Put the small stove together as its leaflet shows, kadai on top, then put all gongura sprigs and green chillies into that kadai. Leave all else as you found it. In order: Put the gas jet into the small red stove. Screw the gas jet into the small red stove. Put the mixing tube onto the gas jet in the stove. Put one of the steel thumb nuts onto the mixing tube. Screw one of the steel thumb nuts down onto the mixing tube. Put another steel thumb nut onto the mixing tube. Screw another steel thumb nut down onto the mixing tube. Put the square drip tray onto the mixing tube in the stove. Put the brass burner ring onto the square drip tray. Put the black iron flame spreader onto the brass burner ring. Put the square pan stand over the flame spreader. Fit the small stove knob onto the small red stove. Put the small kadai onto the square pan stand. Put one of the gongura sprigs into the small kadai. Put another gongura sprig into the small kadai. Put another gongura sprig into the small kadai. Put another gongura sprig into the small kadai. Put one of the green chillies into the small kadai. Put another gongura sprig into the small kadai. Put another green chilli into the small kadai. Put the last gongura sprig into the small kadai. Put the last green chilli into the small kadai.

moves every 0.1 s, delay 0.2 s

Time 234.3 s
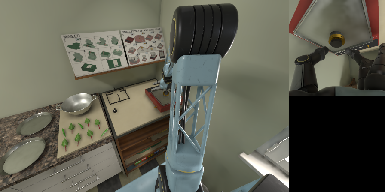C539 R547641449513584552403499525053t500461676i530624657m500537678r470622659e529512321

Ri500478512m500535496r500478512
Ri500487506m500521496r500487506
Rt500489496m500510497
hold
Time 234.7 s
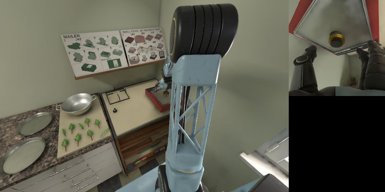C539 R547641449513584552403499525140t500417679i530597676m500581681r470596676e529512321

R499500500t500498499i500498500m500500499r500498500
R490499500499498500500t500504500i500495500m500496500r500494500
R479498501497497500500t500508500i500493500m500493500r500492500
R471497502497496500500t500510500i500491500m500491500r500491500
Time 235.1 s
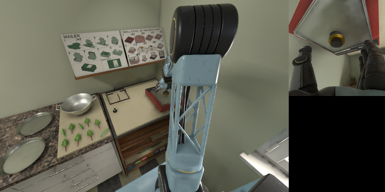C539 R547641449513584552403499525152t500407676i530590678m500590678r470591678e529512321

R468497502497495499500t500510500i500490500m500490500r500491500
R468497501496495499500t500509500i500490500m500490500r500490500
R468497502496496500500t500507499i500490499m500490499r500490499
R468499502496495500500t500506499i500490499m500489499r500490499
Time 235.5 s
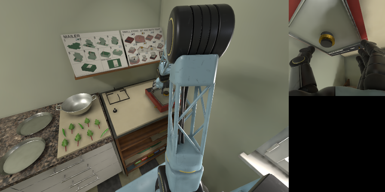C539 R536640449511586550402501520137t500419677i530579679m500579678r470579679e527512321

R468500502496495500500t500506500i500490500m500489500r500490500
R468500502496495500500t500507499i500490500m500490500r500490500
R468500502496495500500t500508499i500489500m500489500r500489500
R469501502496494500500t500509500i500489500m500489500r500488500
